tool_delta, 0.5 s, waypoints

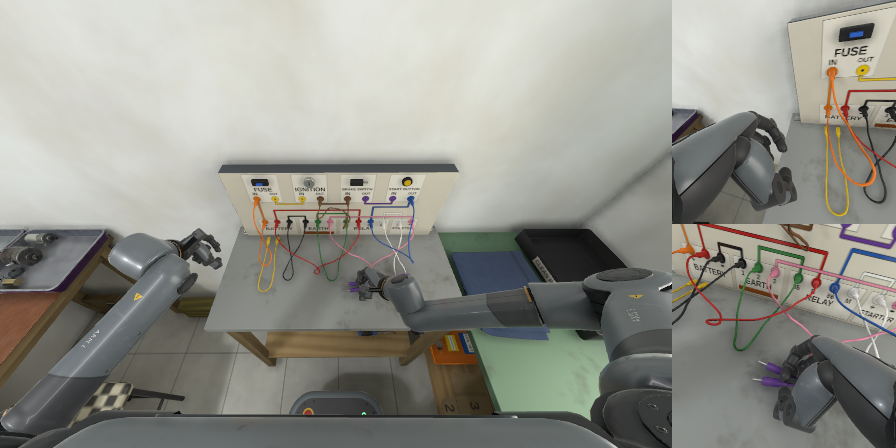R 77 695 321, -41 91 -9, 6 12 99, 1, tips 17 33 107, 25 57 107, 6 44 73, -13 40 66. L -327 532 344, 37 92 12, 56 -12 -82, 11, tips 17 -27 108, 26 -66 109, 6 -44 75, -13 -40 66. Base. Head 0 49. Camera 699, 0 75 66, 100 0 0

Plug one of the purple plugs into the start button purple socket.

R497500506500500500505t500498501i501506504m500499502r500500501 L500500500500500500501t500500500i500500500m500500500r500500499 B500500499 E501500
